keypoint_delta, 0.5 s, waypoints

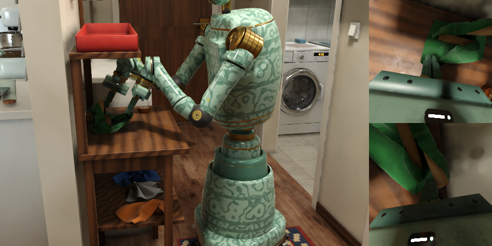R -347 466 1677, -46 88 -10, -87 -47 -16, 0. L -228 455 1531, -49 87 -9, -18 0 98, 2. Base. Camera 1324, 0 31 95, 100 0 0

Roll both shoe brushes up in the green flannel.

R517501503504503501480486497 L500500500501500495499500504 B500500500
